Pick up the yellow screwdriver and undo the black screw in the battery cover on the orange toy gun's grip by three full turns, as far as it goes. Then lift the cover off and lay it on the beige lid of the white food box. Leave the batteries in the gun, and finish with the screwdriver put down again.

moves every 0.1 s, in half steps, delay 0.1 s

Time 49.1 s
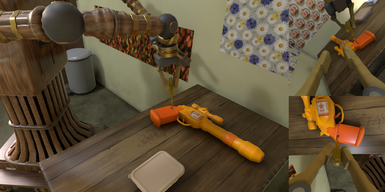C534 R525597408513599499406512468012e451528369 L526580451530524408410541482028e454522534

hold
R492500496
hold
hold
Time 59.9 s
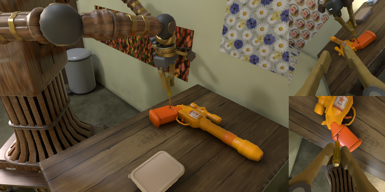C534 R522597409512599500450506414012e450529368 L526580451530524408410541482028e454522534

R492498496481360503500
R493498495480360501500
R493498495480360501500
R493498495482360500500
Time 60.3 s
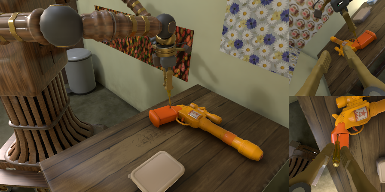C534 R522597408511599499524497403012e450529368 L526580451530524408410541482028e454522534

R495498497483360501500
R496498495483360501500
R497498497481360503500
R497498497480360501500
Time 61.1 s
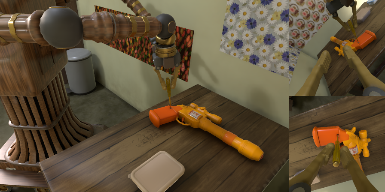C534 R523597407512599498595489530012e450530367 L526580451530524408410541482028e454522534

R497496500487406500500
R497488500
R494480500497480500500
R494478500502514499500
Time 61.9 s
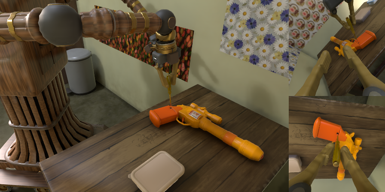C534 R522594407513599497590490543012e450529367 L526580451530524408410541482028e454522534

R491498502519642497500
R493496504520646499500
R493496504520646499500
R494496502520648499500e507520523
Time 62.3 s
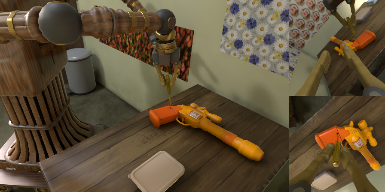C534 R522593407512599498594488468012e450528367 L526580451530524408410541482028e454522534

R494498502519648497500
R494498502519648497500
R495498504519648497500
R495496504520648499500
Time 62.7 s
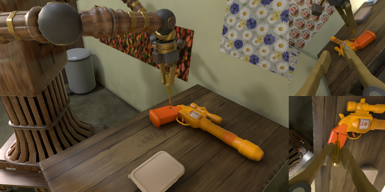C534 R522593408512599499532496405012e450528367 L526580451530524408410541482028e454522534

R497496503520648499500
R497496503520648499500
R498496501517644499500
R498498501516626500500
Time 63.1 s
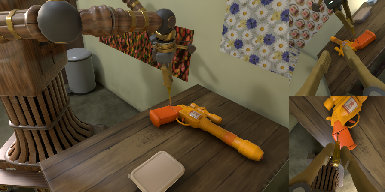C534 R522593409512599500454506412012e450527367 L526580451530524408410541482028e454522534

R498498501513600500500
R496498501509564498500
R494498500504534499500
hold
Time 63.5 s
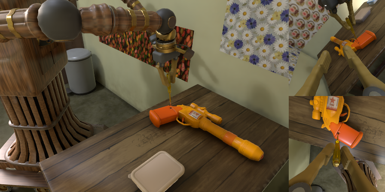C534 R522593409513599500422510439012e450526368 L526580451530524408410541482028e454522534

hold
hold
hold
R499508498500498500500
R500516497500496500500
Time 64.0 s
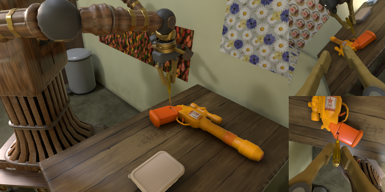C534 R522593409513599500419510442012e450526368 L526580451530524408410541482028e454522534

R500518497
R499514498
R496508498
R494504500
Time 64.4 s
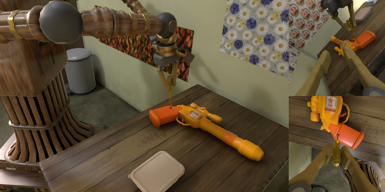C534 R523596408512599501420510440012e450528368 L526580451530524408410541482028e454522534

R493502498
hold
R493498498
R492498496
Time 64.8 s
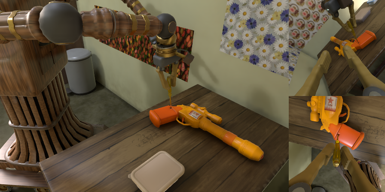C534 R523596408513599501421511440012e450528368 L526580451530524408410541482028e454522534

R493500498
R493500498
hold
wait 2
R494498500496476501500
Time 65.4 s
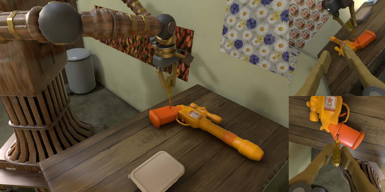C534 R523597408513599501420511440012e450528367 L526580451530524408410541482028e454522534

R494498500492450499500
R493498501487410500500
R492498499484380500500
R493498498483360501500
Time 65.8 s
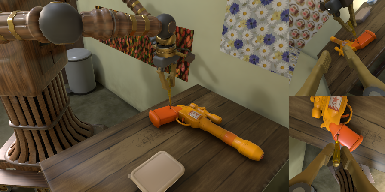C534 R523597408512599500436508424012e450528368 L526580451530524408410541482028e454522534

R492500496480352501500
R493498495480348501500
R493498495480346501500
R493498495480346501500
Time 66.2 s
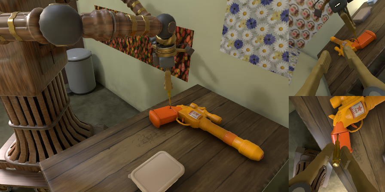C534 R522597408511599499518497402012e450529367 L526580451530524408410541482028e454522534

R495498494480346501500
R496498495480346501500
R496498495480346501500
R497498497480346501500
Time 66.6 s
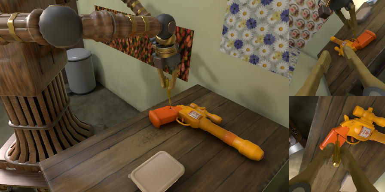C534 R522597407511599499585490449012e450530367 L526580451530524408410541482028e454522534

R497498497480350501500
R499498498482368500500
R499496498484396500500
R497488500
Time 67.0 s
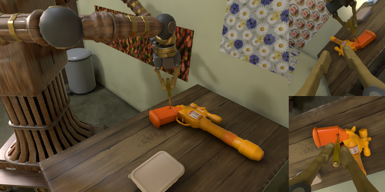C534 R522597407512599498596489525012e450530367 L526580451530524408410541482028e454522534

R494480500497478500500
R494478500502512499500
R492482499506540500500
R492488499510576499500
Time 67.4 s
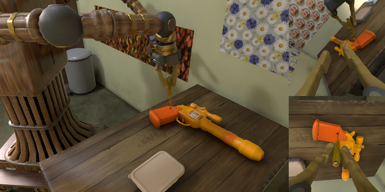C534 R523594407513599497592489538012e450529367 L526580451530524408410541482028e454522534

R493492501514608498500
R491496502517630499500
R493496504519642497500
R493498504519646497500
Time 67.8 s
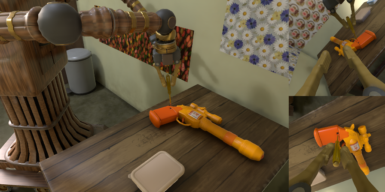C534 R522593407512599498599488491012e450528367 L526580451530524408410541482028e454522534

R493496504519648497500e509522524
R494498502520648499500e509524524
R494498502520648499500
R495498504520648499500
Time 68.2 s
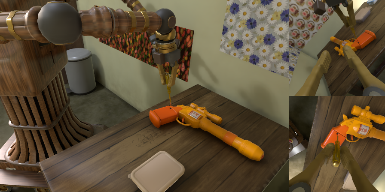C534 R522593407511599499562492422012e450528367 L526580451530524408410541482028e454522534

R495496504519648497500
R497496503519648497500
R498496501519648497500
R498496501520648499500
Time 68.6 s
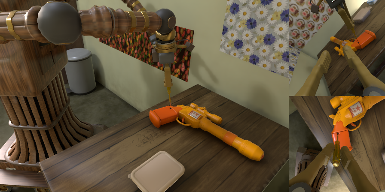C534 R522593408512599500486501401012e450527367 L526580451530524408410541482028e454522534

R498496501520644499500
R498498501517626499500
R497498500513600500500
R497498500507564499500
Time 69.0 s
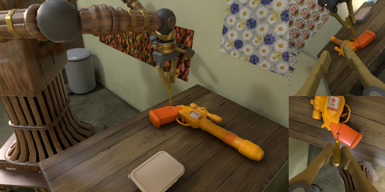C534 R522593408513599501420511440012e450526367 L526580451530524408410541482028e454522534

hold
hold
hold
hold
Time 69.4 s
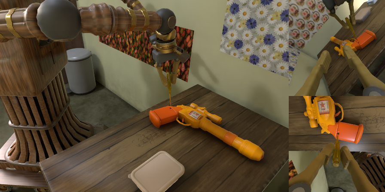C534 R523593408513599500407512465012e450526367 L526580451530524408410541482028e454522534

hold
R496508498500498500500
R499516498500496500500
R499520498
R496514498
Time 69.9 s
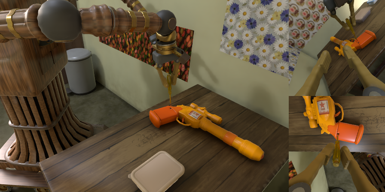C534 R523594408513599500407512464012e450527368 L526580451530524408410541482028e454522534

R496508498
R493504498
hold
hold
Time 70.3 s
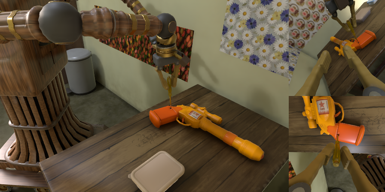C534 R523596408513599500408512463012e450528368 L526580451530524408410541482028e454522534

R493498498
hold
R493500498
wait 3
R497500500
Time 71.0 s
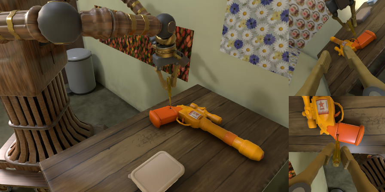C534 R523596408513599501408512463012e450528367 L526580451530524408410541482028e454522534

hold
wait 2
R497500500
hold
hold
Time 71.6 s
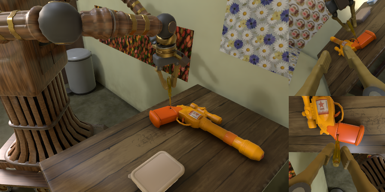C534 R523596408513599501408512463012e450528368 L526580451530524408410541482028e454522534

hold
hold
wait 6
R496498501
hold
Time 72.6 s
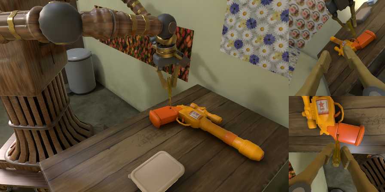C534 R523597408513599500408512463012e450528368 L526580451530524408410541482028e454522534

hold
R494498500497478500500
R492498499494452500500
R492498499489418499500
R492500499484390500500
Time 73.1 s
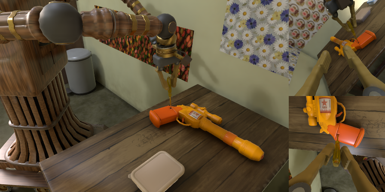C534 R523597408513599500414511450012e450528368 L526580451530524408410541482028e454522534

R492500496483372501500
R492498496481362503500
R492498496481360503500
R492498496481358503500
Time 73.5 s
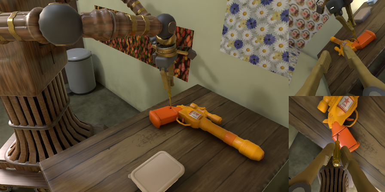C534 R522597408512599500465504406012e450529367 L526580451530524408410541482028e454522534

R492498496482358500500
R493498495482358500500
R495498494482358500500
R496498495481358503500
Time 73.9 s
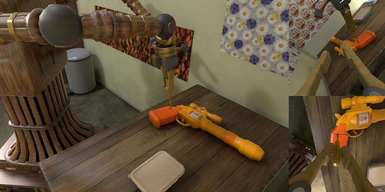C534 R522597407512599499541494409012e450529367 L526580451530524408410541482028e454522534

R496498495481358503500
R497498497480356501500
R497498497482356500500
R497498497482356500500
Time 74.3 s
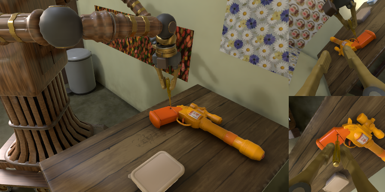C534 R522596406512599498596488475012e450530367 L526580451530524408410541482028e454522534

R499498498482358500500
R499498498482362500500
R499498498483380501500
R499496498487404500500
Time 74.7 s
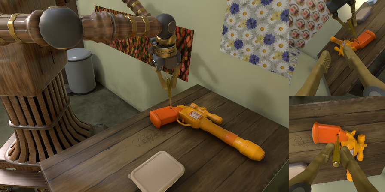C534 R523596406513599498587490548012e450530367 L526580451530524408410541482028e454522534

R496488498
R494480500497480500500
R493478501502514499500
R493482501504540499500
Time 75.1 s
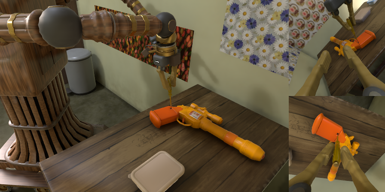C534 R523595406513599498574492566012e450530366 L526580451530524408410541482028e454522534

R492488499510576499500
R492492499514608498500
R490496501517632499500
R491498502517642499500
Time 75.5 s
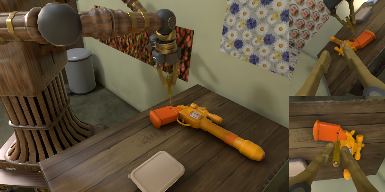C534 R522593406513599498595489529012e450528366 L526580451530524408410541482028e454522534

R491498502520646499500
R493496504520646499500
R493496504519648497500
R494496502519648497500
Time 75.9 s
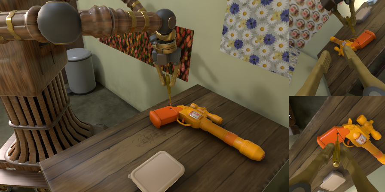C534 R522593407511599498587489452012e450528367 L526580451530524408410541482028e454522534

R495498504519648497500e507518523
R495498504520648499500
R495498504520648499500
R497498503520648499500
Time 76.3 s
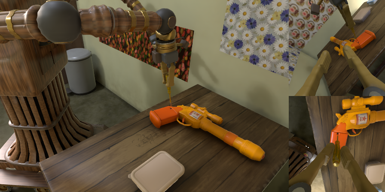C534 R522593407511599500515498401012e450527367 L526580451530524408410541482028e454522534

R497496503519648497500
R498496501519644497500
R497496503517626499500
R497496500513600500500
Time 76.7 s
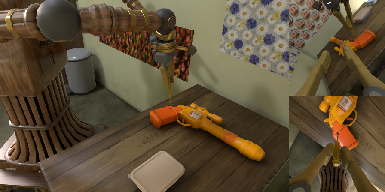C534 R522593408512599500448507415012e450526367 L526580451530524408410541482028e454522534

R497498500507564499500
hold
hold
hold
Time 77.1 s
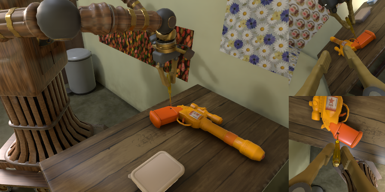C534 R523593408513599500422510438012e450526367 L526580451530524408410541482028e454522534

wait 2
R497508500500496500500
R499516498500492500500
R499520498
R499514498
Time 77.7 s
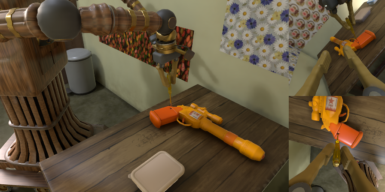C534 R523594408512599500422510438012e450526368 L526580451530524408410541482028e454522534

R496508498
hold
R493502498
hold
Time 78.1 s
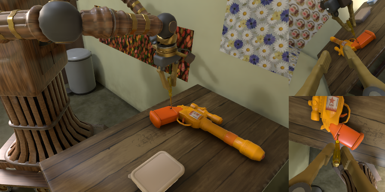C534 R523596408513599500424510436012e450527368 L526580451530524408410541482028e454522534

R493500498
R492500496
hold
hold
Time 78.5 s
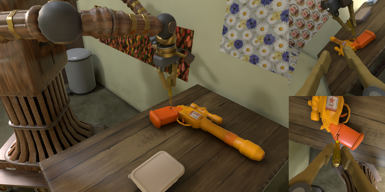C534 R523596407513599501424510436012e450527367 L526580451530524408410541482028e454522534

hold
hold
R494498500496476501500
R494498500493448501500
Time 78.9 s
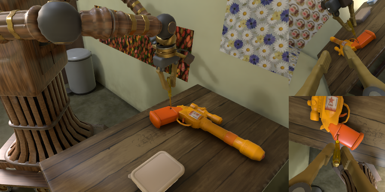C534 R523596407513599500425510435012e450527367 L526580451530524408410541482028e454522534

R493500501487410500500
R492500499484380500500
R492498496483360501500
R492498496481350503500
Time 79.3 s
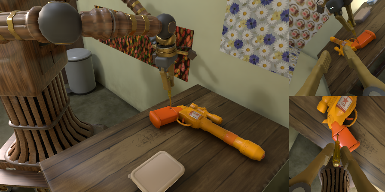C534 R522596407512599500472503404012e450528367 L526580451530524408410541482028e454522534

R493498495480348501500
R493498495480346501500
R495498494480346501500
R496498495479346502500
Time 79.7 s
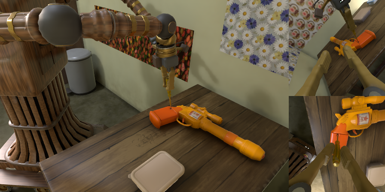C534 R522596407511599499544495410012e450529367 L526580451530524408410541482028e454522534

R496498495477346501500
R496498495479344500500
R497498497480344501500
R499498496480348501500
